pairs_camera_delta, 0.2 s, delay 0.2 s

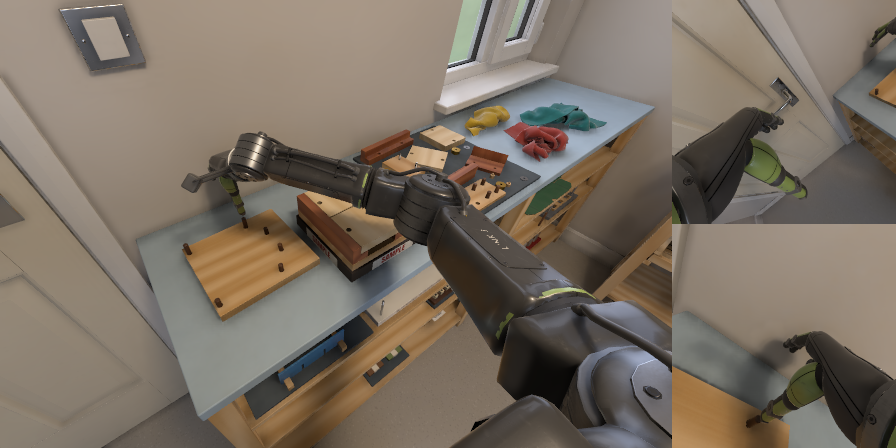R -244 -73 695, -17 54 82, -60 -72 35, 96, tips 15 -12 123, 24 106 124, 7 106 125, -10 40 66, -21 39 59. L -498 19 263, 0 73 69, 45 61 -65, 96, tips 15 12 123, 21 -106 124, 4 -106 125, -13 -107 122, -28 -104 102. Base. Camera 513, 0 -73 -69

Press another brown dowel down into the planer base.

R: position x=+0 y=+2 z=+2 rotation rx=+0.1 ry=+0.0 rz=+0.1 thumb thumb_x=+0 thumb_y=+0 thumb_z=+0 middle middle_x=+0 middle_y=+0 middle_z=+0 ring ring_x=+0 ring_y=+0 ring_z=+0 little little_x=+0 little_y=+0 little_z=+0 | L: position x=+0 y=+0 z=+0 rotation rx=+0.0 ry=+0.0 rz=+0.0 | base forward=+0 left=+0 turn_left=+0.0
